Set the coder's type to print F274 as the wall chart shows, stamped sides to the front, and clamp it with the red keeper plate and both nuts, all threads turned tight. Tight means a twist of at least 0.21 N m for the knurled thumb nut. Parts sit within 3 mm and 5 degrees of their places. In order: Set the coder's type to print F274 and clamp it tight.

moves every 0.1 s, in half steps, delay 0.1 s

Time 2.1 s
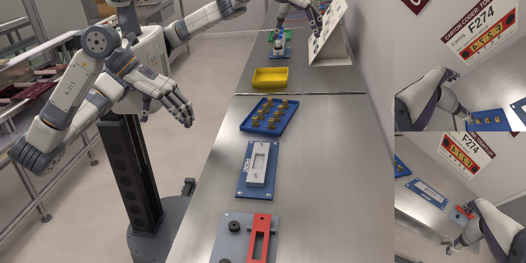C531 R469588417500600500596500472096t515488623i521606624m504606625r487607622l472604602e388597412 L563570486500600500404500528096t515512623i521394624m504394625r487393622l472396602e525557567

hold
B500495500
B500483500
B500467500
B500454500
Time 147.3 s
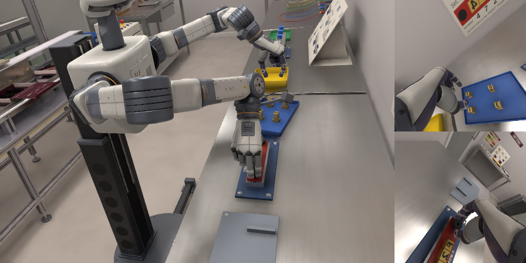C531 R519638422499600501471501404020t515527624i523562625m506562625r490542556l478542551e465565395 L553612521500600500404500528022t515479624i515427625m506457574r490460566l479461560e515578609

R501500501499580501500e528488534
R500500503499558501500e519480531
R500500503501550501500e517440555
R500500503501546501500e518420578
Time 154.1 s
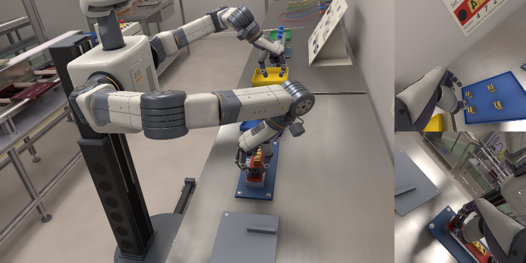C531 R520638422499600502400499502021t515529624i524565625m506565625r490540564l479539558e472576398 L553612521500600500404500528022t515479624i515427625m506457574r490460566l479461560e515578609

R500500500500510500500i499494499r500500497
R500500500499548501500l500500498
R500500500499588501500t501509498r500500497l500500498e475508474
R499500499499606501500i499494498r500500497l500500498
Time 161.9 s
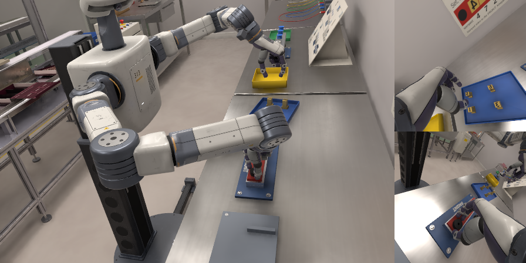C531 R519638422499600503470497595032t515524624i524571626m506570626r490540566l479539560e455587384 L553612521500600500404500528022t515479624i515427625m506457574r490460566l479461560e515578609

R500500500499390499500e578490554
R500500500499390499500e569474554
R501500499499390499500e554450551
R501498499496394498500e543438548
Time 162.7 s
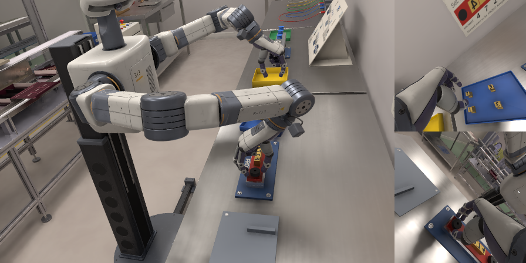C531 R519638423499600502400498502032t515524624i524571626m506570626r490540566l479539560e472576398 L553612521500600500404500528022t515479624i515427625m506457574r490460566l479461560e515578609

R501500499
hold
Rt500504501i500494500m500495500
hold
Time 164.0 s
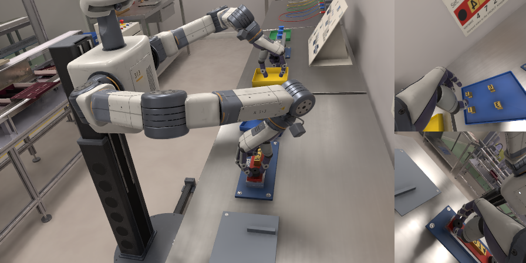C531 R520638422499600502400499502018t515531624i525563625m505563625r490540563l479540557e472576399 L553612521500600500404500528022t515479624i515427625m506457574r490460566l479461560e515578609

R499500501499560501500i496482494r500500497l501501498
R497500500499596501500r500500497l500500498e469510468
R499500499499610501500
R497500500499612501500i497482493m501485493r500501497l500500498e439502450
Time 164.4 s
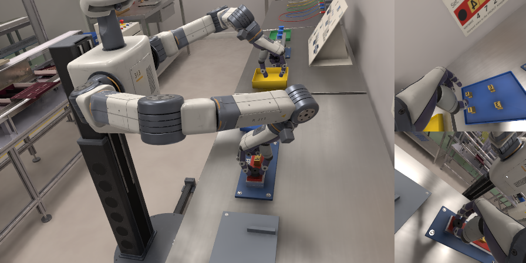C531 R520638422499600501413498550017t516531624i524564626m504562625r490540559l479541554e466578393 L553612521500600500404500528022t515479624i515427625m506457574r490460566l479461560e515578609

R497500500499612501500
R499500501499612501500e417496446
R497500500499612501500t503533486r500501499l500501498
R497500500500616500500e402488453
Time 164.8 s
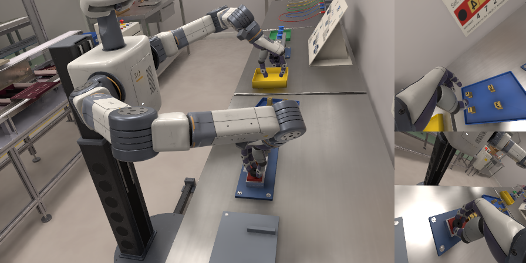C531 R520638422498600501477499597018t516530624i525563625m505562625r490541557l479541552e450577382 L553612521500600500404500528022t515479624i515427625m506457574r490460566l479461560e515578609

R499500499500614500500
R500500500499608501500r499502499
R500500500499596501500e432478483
R500500500497586500500
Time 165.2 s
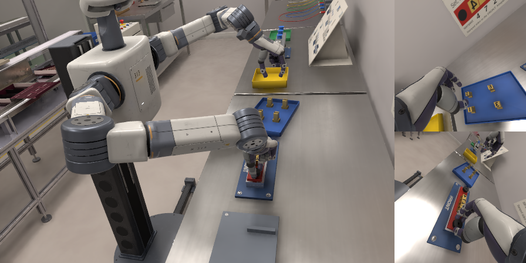C531 R519638422498600501547500588018t515530624i525563625m505563625r490542556l478542551e435575377 L553612521500600500404500528022t515479624i515427625m506457574r490460566l479461560e515578609

R500500500497578500500
R500500500500570500500
R499500501501568501500e489482502
R499500501500568503500e496504498
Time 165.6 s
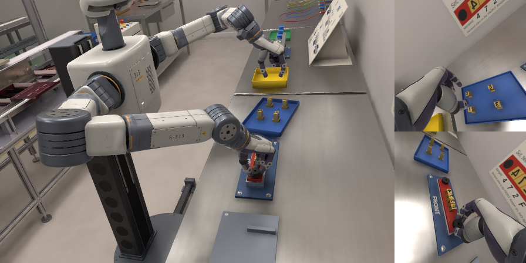C531 R519638422499600501588500548018t515530624i525563625m505563625r490543556l478542551e427569376 L553612521500600500404500528022t515479624i515427625m506457574r490460566l479461560e515578609

R499502501500572503500e509524498
R500500500499576501500e520530498
R501500499499582501500e537532502
R502500496500596503500t512532486m499482492e563520514
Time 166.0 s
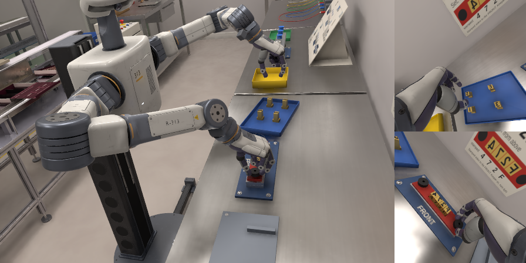C531 R519638423499600502600501498017t509531623i525562625m506564625r490543556l478542551e428572375 L553612521500600500404500528022t515479624i515427625m506457574r490460566l479461560e515578609

R500500497500604503500
R500500497497592503500t514533486
R500498497497578503500
R497500497500566503500t515533486e560486532
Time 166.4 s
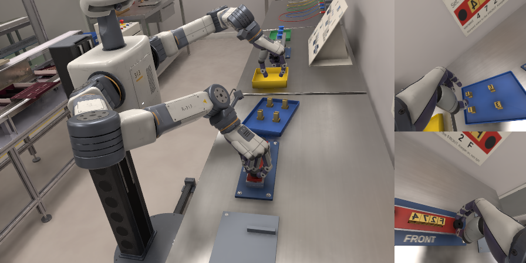C531 R520638423499600502572502430017t508531623i524561625m506564625r490543556l478542551e446574381 L553612521500600500404500528022t515479624i515427625m506457574r490460566l479461560e515578609

R497500497500562503500e555476534
R499498499500558503500t516534485i496483493
R499498499497558503500
R499500499499558501500t518534485
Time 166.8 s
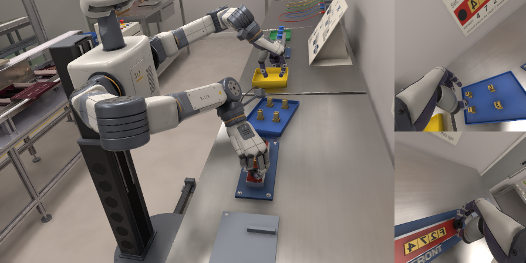C531 R520638422499600502540502408017t508531623i524561625m506563625r490543556l478542551e454571386 L553612521500600500404500528022t515479624i515427625m506457574r490460566l479461560e515578609

R497500500500558503500e539494529
R497498500500558503500e536480532
R497498500500558503500t519534484e535480533
R499500501499558501500e531474534
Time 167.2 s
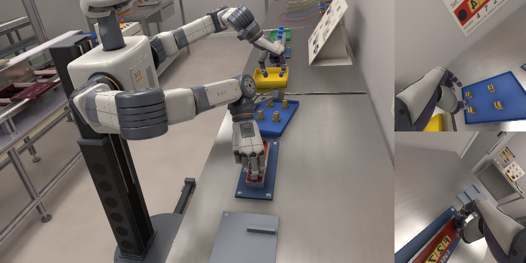C531 R520638422499600501499501400017t508531624i524561625m506563625r490543556l478542551e463569392 L553612521500600500404500528022t515479624i515427625m506457574r490460566l479461560e515578609

R499500501500558500500e528468537
R500498500500558500500t521535484e524476533
R500498500501550501500
R500498500501530501500
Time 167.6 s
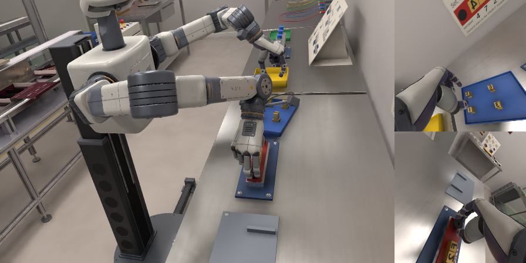C531 R520638422499600501459501409017t508531623i524561625m506563625r490543556l478542551e468564399 L553612521500600500404500528022t515479624i515427625m506457574r490460566l479461560e515578609

hold
hold
hold
hold
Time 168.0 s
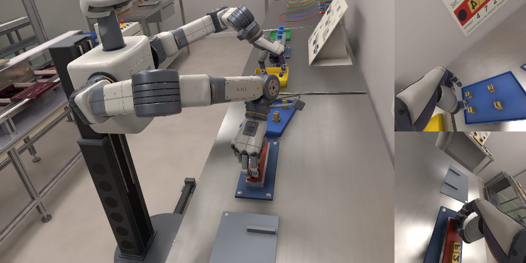C531 R520638422499600502448501414017t508531624i524561625m506563625r490543556l478542551e470565400 L553612521500600500404500528022t515479624i515427625m506457574r490460566l479461560e515578609

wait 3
Rt514524492i498488496m499488495
Rt504506499i499497499m500497499
Rt500498500i500502500m500501500
Rt501497500i500504500m500504500
R500498503t502493500i500507500m500506500r500499501l500500501
Rt506489500i500512500m500511499r500498504l500499504
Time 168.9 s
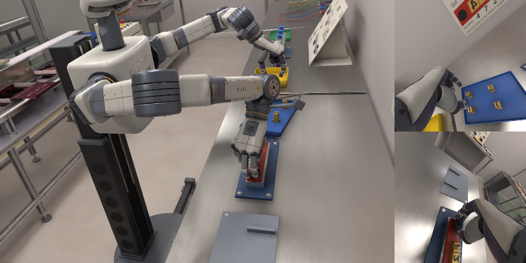C531 R520638422499600502447501415025t508527624i524566625m506567625r490543556l478542551e470564400 L553612521500600500404500528022t515479624i515427625m506457574r490460566l479461560e515578609

Rt506492501m500507500l501497504
Rt505496500i499504500m500503500r500499507l500499504
Rt503500500r500499505l500500502
Rr500500504l500500502
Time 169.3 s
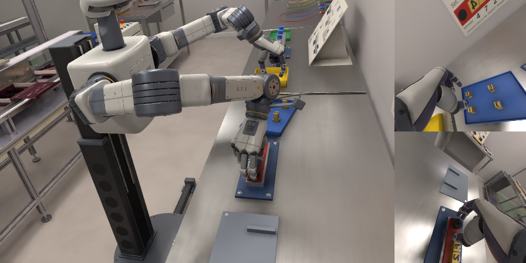C531 R520638422499600502447501415040t514519624i524574625m506574625r490541562l478540555e470564400 L553612521500600500404500528022t515479624i515427625m506457574r490460566l479461560e515578609

R500494500r500500502
R500474500r500500502l501500502e494468508
R499450496e489450512
R496430490l500500502e478448506
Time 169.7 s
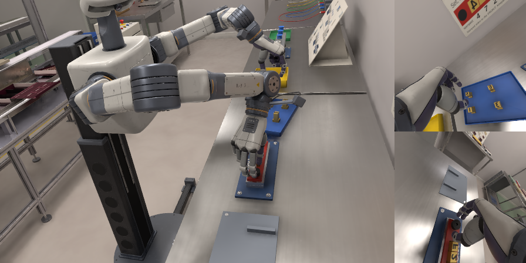C531 R520634422499600502447501415039t515520624i523573625m506574625r490540565l478540557e469562401 L553612521500600500404500528022t515479624i515427625m506457574r490460566l479461560e515578609

R490426474e467448500
R482436441l500500501e451454484
R477452416l501500501e444474467
R474466408e443492460
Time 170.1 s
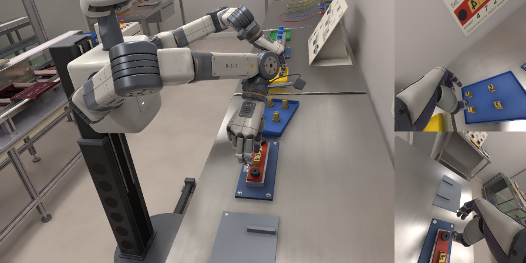C531 R517620414499600502447501415039t515520624i523573625m506574625r490540566l478540559e462551400 L553612521500600500404500528022t515479624i515427625m506457574r490460566l479461560e515578609

R475472415
R481478437
R487486458
R497494481
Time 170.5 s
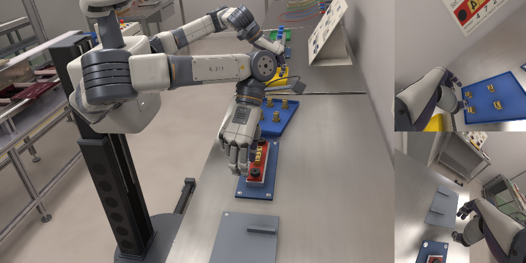C531 R512614397499600503447501415039t515520624i523573625m506574625r490540566l479540559e450550392 L553612521500600500404500528022t515479624i515427625m506457574r490460566l479461560e515578609

R500498494
hold
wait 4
R500502500
hold
